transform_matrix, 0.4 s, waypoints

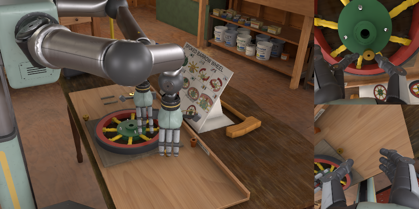R 410 -364 926, 0 0 -100, -49 -87 0, 64, tips 0 -42 145, 23 40 146, 0 40 146, -23 40 147. L 433 -56 836, 0 1 -100, 27 96 1, 37, tips 0 29 145, 23 -102 129, 0 -26 146, -23 -100 131. Base. Camera 20 -1168 1587, 34 80 -49, 92 -40 0
right matrix: 0.872 -0.489 0.002 0.410 -0.489 -0.872 0.001 -0.364 0.001 -0.002 -1.000 0.926; gripper: 0.064; thumb: 0.000 -0.042 0.145; index: 0.023 0.040 0.146; middle: 0.000 0.040 0.146; ring: -0.023 0.040 0.147
left matrix: -0.964 0.266 -0.001 0.433 0.266 0.964 0.009 -0.056 0.004 0.009 -1.000 0.836; gripper: 0.037; thumb: 0.000 0.029 0.145; index: 0.023 -0.102 0.129; middle: 0.000 -0.026 0.146; ring: -0.023 -0.100 0.131
base: 0.000 0.000 0.000

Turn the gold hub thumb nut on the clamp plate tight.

right matrix: 0.872 -0.489 0.003 0.407 -0.489 -0.872 0.000 -0.363 0.003 -0.001 -1.000 0.928; thumb: 0.000 -0.043 0.145; index: 0.023 0.039 0.146; middle: 0.000 0.039 0.146
left matrix: -0.965 0.261 -0.006 0.426 0.261 0.965 0.005 -0.048 0.007 0.003 -1.000 0.838; gripper: 0.035; thumb: 0.000 0.028 0.145; index: 0.023 -0.102 0.130; ring: -0.023 -0.103 0.129
base: 0.000 0.000 -0.001
